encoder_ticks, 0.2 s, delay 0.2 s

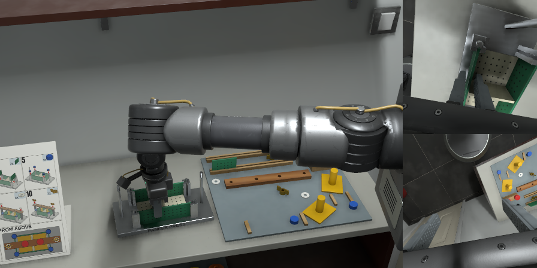R joints 155 6 -125 119 -34 46 -154, 381 -62 450, 0 0 -100, 0 100 0, 110. L joints 89 86 -122 87 -57 2 16, 319 669 60, 0 0 -100, 97 25 0, 16. Torso joints 843. Base. Camera -712 527 1066, 81 2 -59, 1 -100 -1
3817,2112,622,3397,1663,2568,292,110,3060,3025,664,3033,1396,2067,2230,16,843,0,0,2048

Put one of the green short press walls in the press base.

3817,2112,622,3398,1663,2567,293,110,3089,3046,690,3054,1341,2056,2226,16,843,0,0,2048
